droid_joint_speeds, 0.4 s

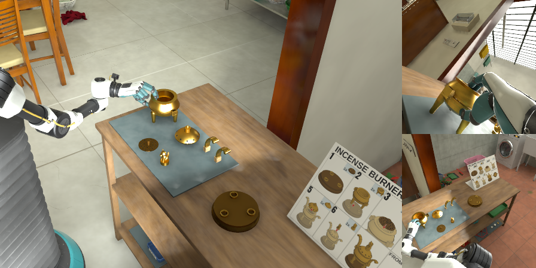R joints 34 -1 47 -92 -78 101, 586 -385 96, 16 -77 -62, 15 -60 78, 33, tips 15 17 124, 23 69 124, 7 62 124, -10 40 61, -21 40 55. Torso joints 345. Base. Camera -658 -1049 1088, 73 26 -64, 37 -93 5

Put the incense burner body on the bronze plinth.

[-0.18, 0.18, 0.68, 0.23, 0.02, -0.48, 0.80, 0.004, 0.031, -0.014, -0.001, -0.008, -0.002, -0.001, -0.006, -0.006, 0.000, 0.002, -0.008, -0.001, 0.003, -0.006, 0.001, 0.000, 0.000, 0.000]
